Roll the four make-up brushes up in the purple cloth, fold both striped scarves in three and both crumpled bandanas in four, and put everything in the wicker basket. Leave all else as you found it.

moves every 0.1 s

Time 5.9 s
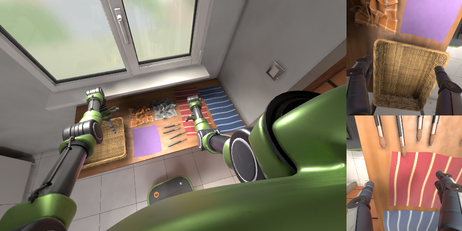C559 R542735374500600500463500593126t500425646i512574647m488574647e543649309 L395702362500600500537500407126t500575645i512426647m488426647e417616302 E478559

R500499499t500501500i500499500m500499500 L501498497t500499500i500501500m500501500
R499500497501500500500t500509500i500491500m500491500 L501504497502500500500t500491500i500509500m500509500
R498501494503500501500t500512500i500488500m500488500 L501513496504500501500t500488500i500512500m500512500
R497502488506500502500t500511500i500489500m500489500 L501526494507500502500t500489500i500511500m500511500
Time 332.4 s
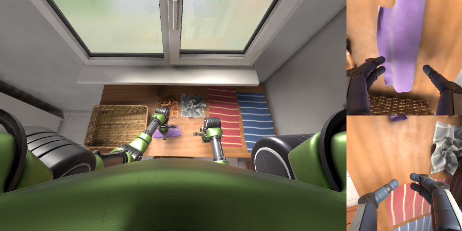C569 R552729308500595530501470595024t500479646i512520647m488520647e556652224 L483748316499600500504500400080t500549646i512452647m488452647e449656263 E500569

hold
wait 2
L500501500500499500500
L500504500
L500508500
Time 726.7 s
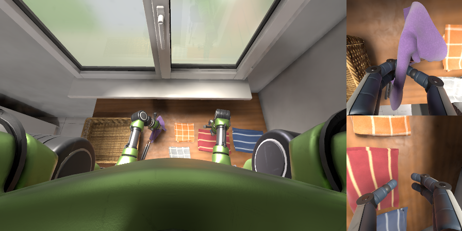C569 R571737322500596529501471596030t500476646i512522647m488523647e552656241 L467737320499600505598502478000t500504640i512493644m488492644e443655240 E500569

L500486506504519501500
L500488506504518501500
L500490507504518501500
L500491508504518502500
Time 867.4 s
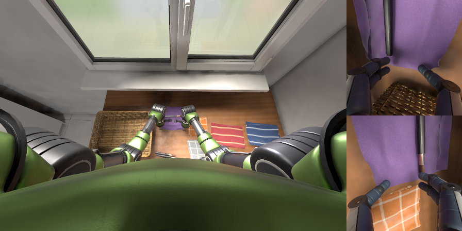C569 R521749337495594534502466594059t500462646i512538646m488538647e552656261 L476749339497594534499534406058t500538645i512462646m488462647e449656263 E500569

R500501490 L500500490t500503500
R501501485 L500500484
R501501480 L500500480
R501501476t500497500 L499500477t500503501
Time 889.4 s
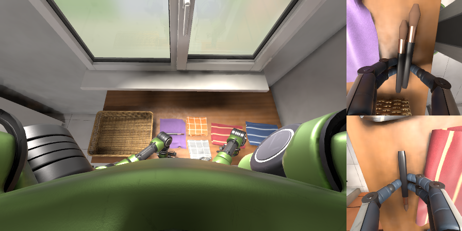C568 R597752280500600500500500600010t500486645i512513647m488512647e545655243 L484753275500600500484500401025t500520645i512479646m488478647e431655241 E500569

hold
hold
hold
Lt500488496
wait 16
Lt500489497
hold
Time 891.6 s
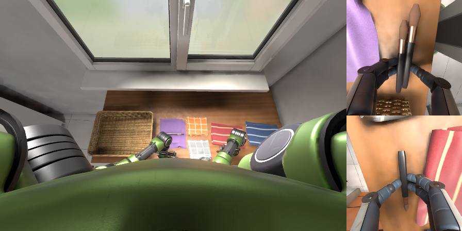C568 R597752280500600500500500600010t500486645i512513647m488512647e545655243 L484753275500600500484500401025t500521645i512479646m488479647e431655241 E500569

hold
Lm500511496
hold
hold
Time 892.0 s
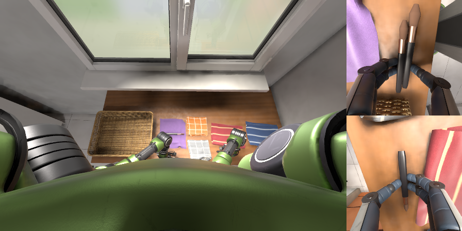C568 R597752280500600500500500600010t500486645i512513647m488512647e545655243 L484753275500600500484500401025t500521645i512479646m488479646e431655241 E500569

Lt500488496
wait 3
Li500510497
hold
hold
Rt500511496m500488495
hold
hold
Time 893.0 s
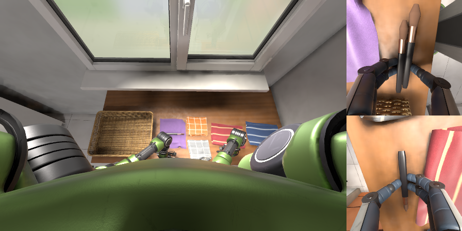C568 R597752280500600500500500600010t500486645i512513647m488512647e545655243 L484753275500600500484500401025t500521645i512479646m488479646e431655241 E500569

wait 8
Lm500510497
hold
hold
hold
hold
hold
hold
hold
Li500510496
hold
hold
hold
Li500510497
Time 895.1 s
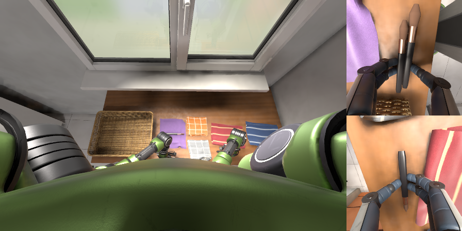C568 R597752280500600500500500600010t500486645i512513647m488512647e545655243 L484753275500600500484500401025t500521645i512479646m488479646e431655241 E500569

hold
R500496501 L500496500
R500489503498500500500 L500489501
R499484507497500500500 L501484504500499500500
R498481511497500500500 L502481509500498500500
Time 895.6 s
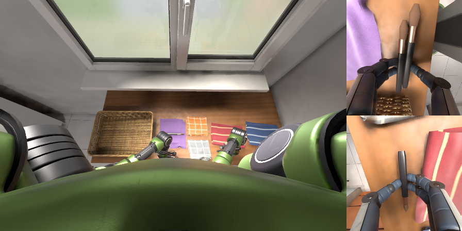C568 R597749281500600498500502600010t500486645i512513647m488512647e545655243 L484750275500600500485500401025t500521645i512479646m488479646e431654240 E500569

R494483515499500500500 L505483516500497500500
R489486519501500500500 L507488524500497500500
R482490521503500500500 L510492533500497500500
R476493523505500500500 L512494540500497500500
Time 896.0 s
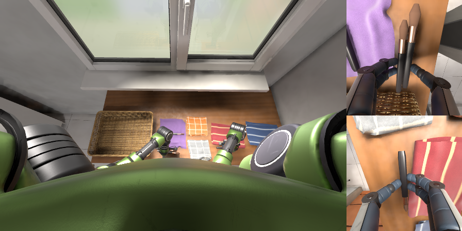C568 R595745286500600497500503600010t500486645i512513647m488512647e547655242 L486745281500600500488500401025t500521645i512479646m488479646e434655242 E500569

R471495524505500500500 L513496544501497500500
R468496525506500500500 L513497546501497500500
R467497524505500501500 L513498545
R467498524505500501500 L512498544500497501500
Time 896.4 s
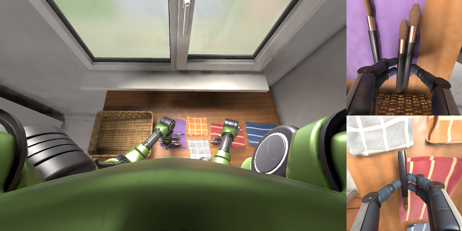C569 R584743295501600504500496600010t500486645i512513647m488512647e548655239 L491744298500600500491500400025t500521645i512479646m488479646e443656252 E500569

R466499524505500501500 L510499541
R465499524 L509499539500497500500
R464499524504500501500 L508500537
R463499524 L507501536501497500500
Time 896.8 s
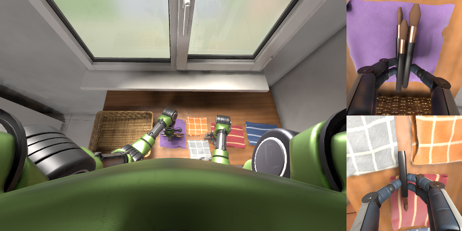C569 R574743302501600507500493600010t500486645i512513647m488512647e551655239 L494744310500600499494499400025t500521645i512479646m488479646e451656263 E500569

R463500523503500501500 L506503534
R463500522503500501500 L506504532501497500500
R466500521 L505507528
R469500519502500501500 L503511523
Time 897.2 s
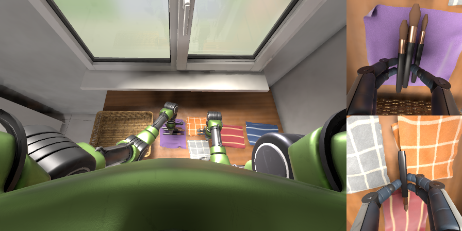C569 R560743311501599511500489599010t500486645i512513647m488512647e554656242 L496746323500600500497500400025t500521645i512479646m488479646e457653273 E500569

R475500515 L502515516500499500500
R482501511 L501517510
R489501506 L501513505
L500508502
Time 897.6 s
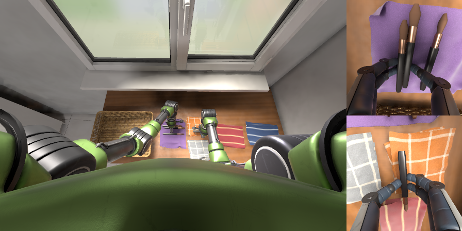C569 R553743316500599512500488599010t500486645i512513647m488512647e555656246 L497751327500600500498500400025t500521645i512479646m488479646e461651281 E500569

hold
hold
Lt500487495i500508498
hold
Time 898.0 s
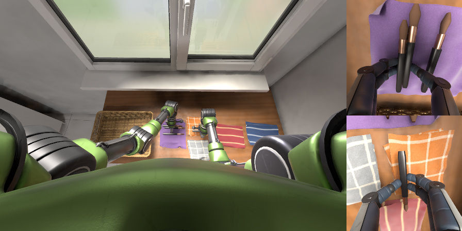C569 R553743316500599512500488599010t500486645i512513647m488512647e555656246 L497752328500600500498500400025t500521645i512479646m488479646e461650282 E500569

hold
hold
hold
R499499499 L500497498499500500500
L500496497498500500500
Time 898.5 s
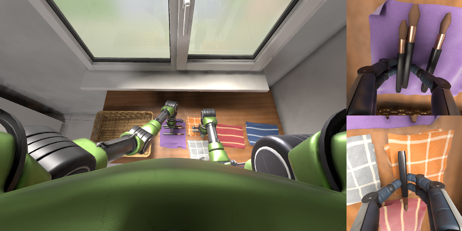C569 R553743316500599512500488599010t500486645i512513647m488512647e555656246 L497752328500600500498500400025t500520645i512478646m488479646e461650282 E500569

L500495496497500500500
L500496495497500500500
L500497493497500500500
L500498491497500500500
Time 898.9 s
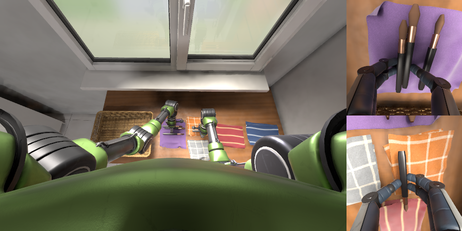C569 R552743316500599512500488599010t500486645i512513647m488512647e555656246 L497751327500600497498497400025t500520645i512478646m488479646e461650282 E500569

L500499491497500500500
L500499492
hold
hold
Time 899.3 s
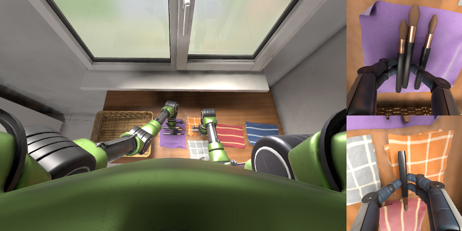C569 R552743316500599512500488599010t500486645i512513647m488512647e555656246 L497751324500600494498494400025t500520645i512478646m488479646e461650282 E500569

hold
hold
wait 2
Ri500489496m500489496 Lt500493498i500506499m500507499
Lt500499500i500501500m500501500
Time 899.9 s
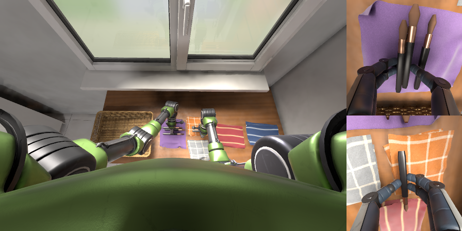C569 R552743316500599512500488599010t500486645i512513646m488512647e555656246 L497751324500600493498493400025t500520645i512478647m488478647e461650281 E500569

Lt500501500i500499500m500499500
Lt500503500i500498500m500498500
Lt500503500i500497500m500497500
Lt500510500i500491500m500491500
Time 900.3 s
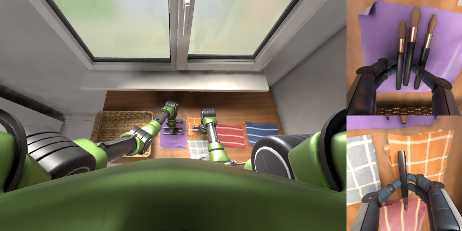C569 R552743316500599512500488599010t500486645i512513646m488512647e555656246 L497751324500600493498493400030t500523645i512476647m488476647e461650281 E500569

Lt500518500i500483500m500483500
Lt500523500i500477500m500478500
Lt500518500i500483500
hold
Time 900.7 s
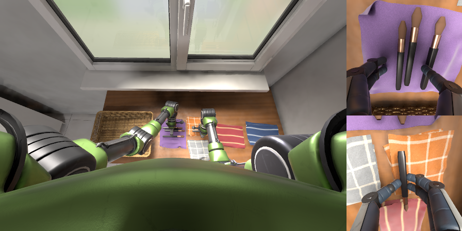C569 R552743316500599512500488599010t500486645i512513646m488512647e555656246 L497751324500600493498493400076t500547645i512454647m488454647e461650281 E500569

hold
hold
hold
hold
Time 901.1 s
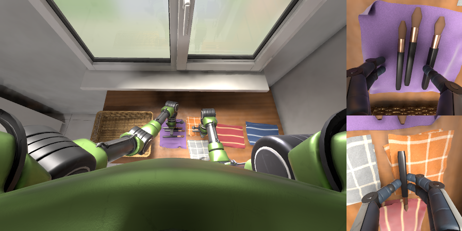C569 R552743316500599512500488599010t500486645i512513646m488512647e555656246 L497751324500600493498493400079t500549645i512452647m488452647e461650281 E500569

L499498499
L499497498501500500500
L499496497502500500500
L500495497503500500500
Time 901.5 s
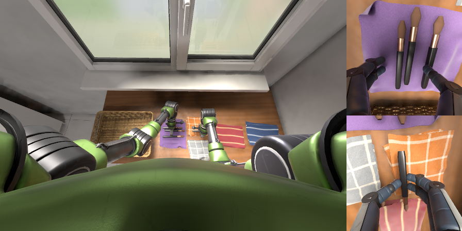C569 R552743316500599512500488599010t500486645i512513646m488512647e555656246 L497750323500600495498495400079t500549645i512452647m488452647e460651280 E500569

L500494497503500500500
L500494496503500500500
L500495496503500500500
L500495496503500500500
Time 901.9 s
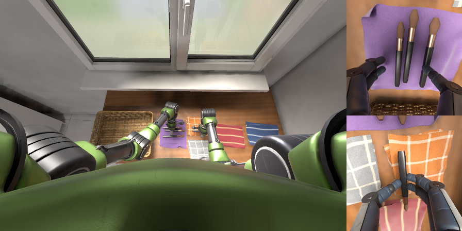C569 R552743316500599512500488599010t500486645i512513646m488512647e555656246 L497748323500600498498498400079t500549645i512452647m488452647e458652276 E500569

L499496495
L499497495502500500500
L500499495
L500500494
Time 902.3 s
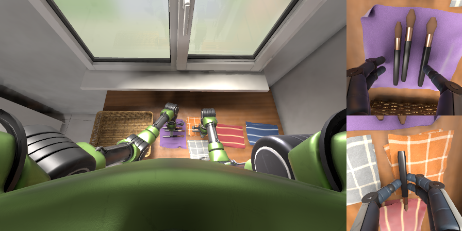C569 R552743316500599512500488599010t500486645i512513646m488512647e555656246 L497747321499600500498500400079t500549645i512452647m488452647e457653273 E500569

L500500495
L500500495
L500501496
L499502496
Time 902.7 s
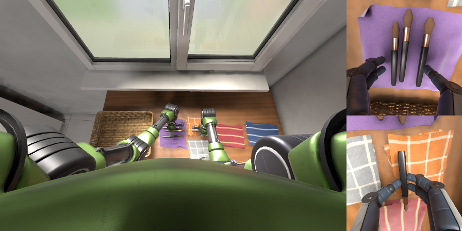C569 R552743316500599512500488599010t500486645i512513646m488512647e555656246 L497748320499600500498500400079t500549645i512452647m488452647e456654272 E500569

L499503497
hold
hold
hold
L500499498500499500500t500503500i500497500m500497500
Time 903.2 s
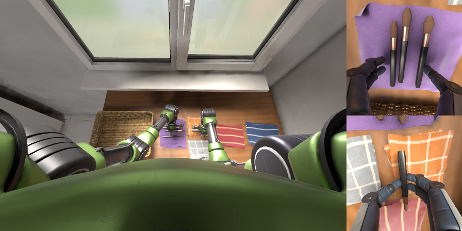C569 R552743316500599512500488599010t500486645i512513646m488512647e555656246 L497748319499600500498500400080t500549645i512452647m488452647e456654272 E500569

L500499497500498500500t500508500i500492500m500492500
L500500496
L500501496
L499502496
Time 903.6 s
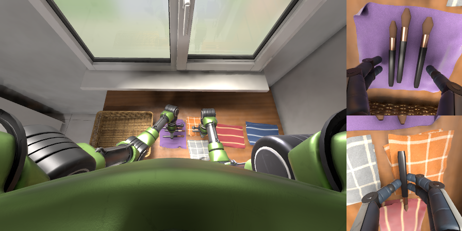C569 R552743316500599512500488599010t500486645i512513646m488512647e555656246 L497749318499600500500500400094t500556645i512445647m488445647e456654271 E500569

L499503497
L499505498
L500507499
L500507499
